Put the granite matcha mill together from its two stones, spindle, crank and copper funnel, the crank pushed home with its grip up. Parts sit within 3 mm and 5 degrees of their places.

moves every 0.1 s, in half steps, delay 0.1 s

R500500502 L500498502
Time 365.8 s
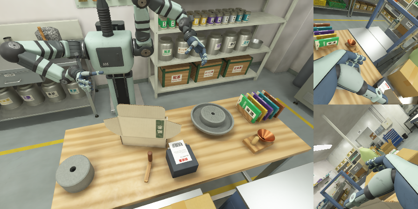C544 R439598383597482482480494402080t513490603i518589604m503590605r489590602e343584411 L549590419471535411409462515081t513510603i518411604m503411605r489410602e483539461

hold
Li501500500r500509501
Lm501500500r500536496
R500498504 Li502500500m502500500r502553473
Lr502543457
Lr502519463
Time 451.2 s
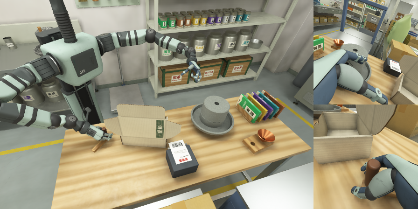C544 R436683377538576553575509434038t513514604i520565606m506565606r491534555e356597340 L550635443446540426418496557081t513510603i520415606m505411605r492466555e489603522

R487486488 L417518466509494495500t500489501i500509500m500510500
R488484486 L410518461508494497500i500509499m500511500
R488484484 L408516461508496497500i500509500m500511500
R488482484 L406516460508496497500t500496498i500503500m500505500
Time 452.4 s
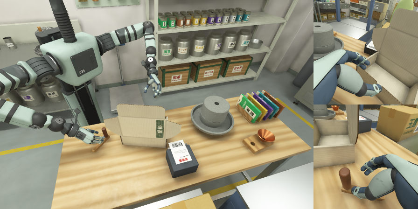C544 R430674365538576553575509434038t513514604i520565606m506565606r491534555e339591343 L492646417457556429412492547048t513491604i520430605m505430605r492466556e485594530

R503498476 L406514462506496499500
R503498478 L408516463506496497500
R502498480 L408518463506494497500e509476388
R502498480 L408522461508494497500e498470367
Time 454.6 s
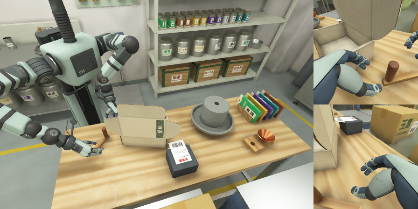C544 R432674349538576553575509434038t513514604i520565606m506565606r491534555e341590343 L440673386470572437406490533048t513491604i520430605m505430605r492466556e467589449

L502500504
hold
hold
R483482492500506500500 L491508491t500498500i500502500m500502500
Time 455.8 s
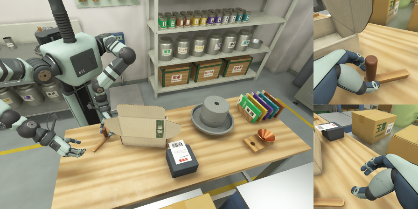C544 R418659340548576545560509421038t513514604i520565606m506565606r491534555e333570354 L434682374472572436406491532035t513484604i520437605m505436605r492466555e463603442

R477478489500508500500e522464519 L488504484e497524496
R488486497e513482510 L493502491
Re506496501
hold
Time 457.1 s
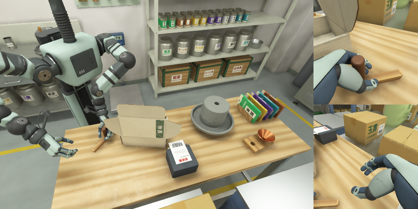C544 R414654337550576542555509417038t513514604i520565606m506565606r491534555e338561359 L432683370472571436406491532022t513479604i520443605m505446605r492466555e462608442

Li500504500m500505500
Lt500496500i500504500m500505500
Lt499496500i500504500m500505500
Lt499496500i500504500m500505500
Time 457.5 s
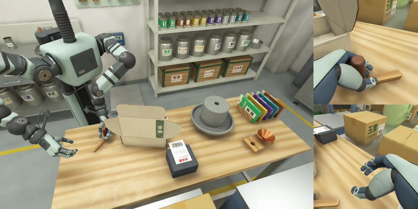C544 R414654337550576542555509417038t513514604i520565606m506565606r491534555e338561359 L432683370472571436406491532012t513474604i520448605m505452605r492466555e462608442

Lt500496500i500504500m500505500
Lt500496500i500504500m500504500
Lt500496500i500504500m500503500
Lt500496500i500505500
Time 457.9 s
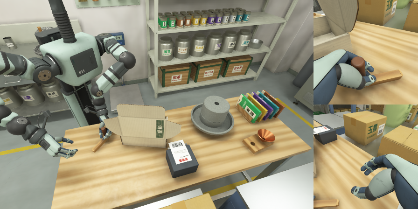C544 R414654337550576542555509417038t513514604i520565606m506565606r491534555e338561359 L432683370472571436406491532002t513470604i520453605m505457605r492466555e462608442

L500494504t500496500i500505500
L501476506t500495500
L505456511500498500500t500494498i499503499m500503498
L513440528500496500500t502482492i497509496m499511495r500500498
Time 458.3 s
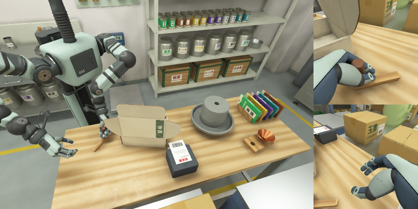C544 R414654337550576542555509417038t513514604i520565606m506565606r491534555e338561359 L432680370472572436406491532000t513466605i520457606m505458606r492466555e462607442

L521432547500494500500t504471483i496514492m498516490
L527430564500492500500t504470482i496515492m498516490r500500498e517444522
L534432573500490500500i496516492m499513491r500500498e503412523
R498498502 L541438575500488500500t504474485r500500498e492390529
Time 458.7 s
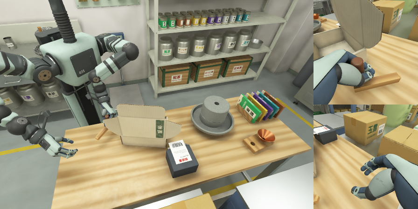C544 R414654337550576542555509417038t513514604i520565606m506565606r491534555e338561359 L437666381474571435404491527000t513461602i519459605m505462604r492466552e466597446

L549446574500488500500m498513491r500500498e489388541
L562456572502488500500r500500498e505412557
L574466567502486500500m498514491r500499498e532448572
L581476562500486500500t503477487i496514492m498512492r500499498e550478583
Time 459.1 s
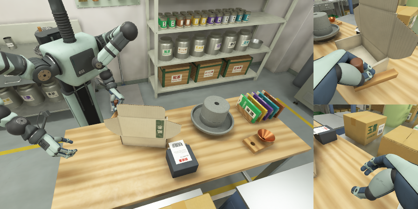C544 R414654336550576542555509417038t513514604i520565606m506565606r491534555e338561359 L449654396480571433402491518000t513461602i520459605m505462604r492465550e466575455

L584482556500488500500t502483491i497511494m499510494r500499498e557496592
L588488553502488500500r500499498e558506602
L589492551500488500500t502483492i498514494e553516609
L589494549500488500500i501516493e545526610
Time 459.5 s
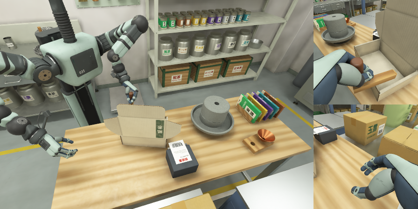C544 R414654336550576542555509417038t513514604i520565606m506565606r491534555e338561359 L469651408487572432401490508000t512462603i515456605m504462604r492464547e478572476

L591498547500488500500
L591500543500488500500i498512494
L592502541500488500500m499510493
L592502541500488500500
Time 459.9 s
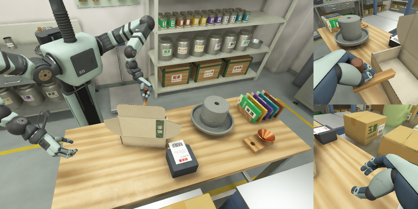C544 R414654337550576542555509417038t513514604i520565606m506565606r491534555e338561359 L490651418494572431401490499000t512462603i518458605m504462604r492463547e486579500

L592504541500488500500
L594504541500488500500t501483492
L594502541500488500500i499514494e498532554
L594502541500488500500
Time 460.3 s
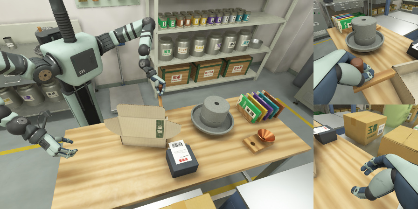C544 R414654337550576542555509417038t513514604i520565606m506565606r491534555e338561359 L511652427500572431401490490000t513462603i517457605m505462604r492463547e487585516

L592502539500488500500i499514493m499509494
L594502540498488498500i499515493
L592500541498488498500m499510494
L593500543500488500500i497510495m499510493
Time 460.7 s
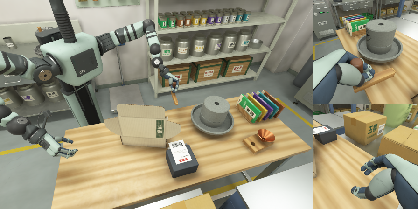C544 R414654337550576542555509417038t513514604i520565606m506565606r491534555e338561359 L532653435506572431402490481000t513462603i520460604m504462604r492463547e486590524

L594500541500488500500t500483492i497506497
L592496541500488500500i497507496
L590494543500488500500t500484492i498512494
L584492540500488500500i497510495
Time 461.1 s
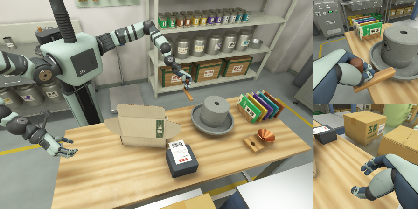C544 R414654337550576542555509417038t513514604i520565606m506565606r491534555e338561359 L553653445512572432405489472000t513461603i519459605m505462604r492463547e486592525

L576492535500488498500i498513494
L566494524500490498500t501483492i499515493
L555498511500492500500i497509496m499511493
L539506493t500484493i497508497
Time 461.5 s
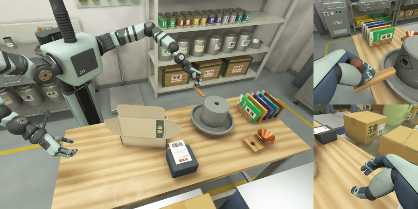C544 R414654337550576542555509417038t513514604i520565606m506565606r491534555e338561359 L570652451517572433407490465000t513461603i519460604m505462604r492463547e488592520

L522510481
L508506485i496507497
Li497511495
hold
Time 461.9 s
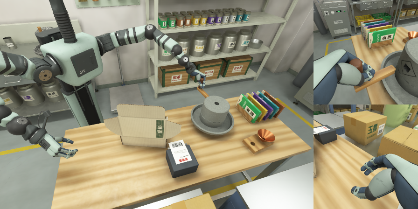C544 R414654336550576542555509417038t513514604i520565606m506565606r491534555e338561359 L574654448518572433407489464000t513461603i520459605m504462604r492463547e490594513

Li496509495
Lt500483492i496506497m499513492
L500494496500510498500
L501492488500518496500i497509496
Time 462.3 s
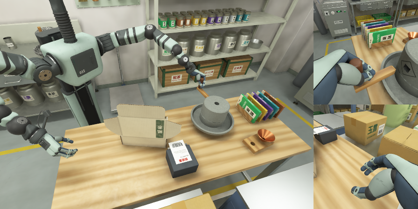C544 R414654337550576542555509417038t513514604i520565606m506565606r491534555e338561359 L574654448517572433407490465000t513461603i520461604m505462605r492463547e490594513

L501492488500520496500i497508496
L501492492500518498500
L500494498500510498500
Li497505498m498513491
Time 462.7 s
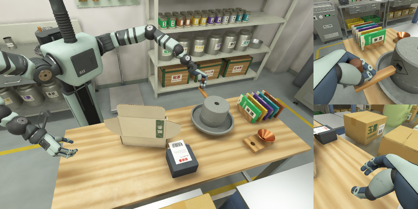C544 R414654337550576542555509417038t513514604i520565606m506565606r491534555e338561359 L575652446510572432403492477000t513461603i521462604m505463605r492463547e490595512

hold
hold
Li496507497
Lm497514490
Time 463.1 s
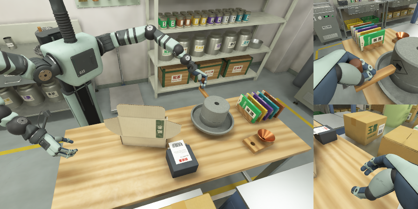C544 R414654337550576542555509417038t513514604i520565606m506565606r491534555e338561359 L575652446510572431403492478000t513461603i521461604m505462605r492463547e490595512

L496498500
L496500500
Lt499484493
hold
